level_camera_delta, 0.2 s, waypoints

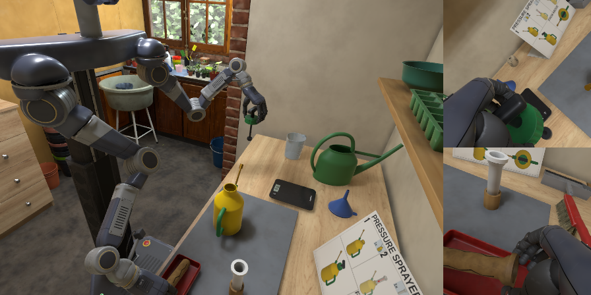R -138 775 416, 16 93 32, 90 0 -43, 42, tips 15 18 124, 21 78 126, 4 73 126, -12 68 122, -27 70 109. L 161 445 1017, 0 100 0, -77 0 64, 56, tips 15 -13 124, 21 -83 126, 4 -83 125, -13 -76 121, -28 -78 109. Base. Camera 855, 3 51 86, 100 -5 0

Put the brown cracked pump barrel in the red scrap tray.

R498514496497500502485t504526493i499480496m501493497l500500500 L500500500500500500485t502464491i499524496m501513498r500500500l500500500 B500500500
